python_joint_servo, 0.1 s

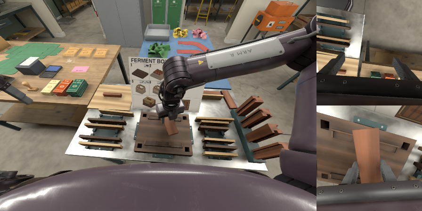R joints 113 22 -109 120 -71 14 -9, 366 -49 107, 0 -1 -100, 26 -96 1, 47. L joints 11 138 -16 105 -74 45 100, 343 503 289, 0 0 -100, 0 100 0, 110. Torso joints 691. Base. Head 0 55. Camera 127 2 571, 57 0 -82, 0 -100 0
right.servo_j([1.975, 0.388, -1.909, 2.095, -1.240, 0.237, -0.156])
right.gripper.move(0.047)
left.servo_j([0.185, 2.417, -0.277, 1.832, -1.295, 0.790, 1.742])
left.gripper.move(0.110)
torso.move(0.691)
base.move(0.000, 0.000, 0.000)
head.move(-0.001, 0.961)

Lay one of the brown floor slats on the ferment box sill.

right.servo_j([1.926, 0.220, -1.870, 2.035, -1.224, 0.209, 0.177])
right.gripper.move(0.037)
left.servo_j([0.188, 2.415, -0.278, 1.836, -1.294, 0.788, 1.744])
torso.move(0.693)
head.move(0.001, 0.961)
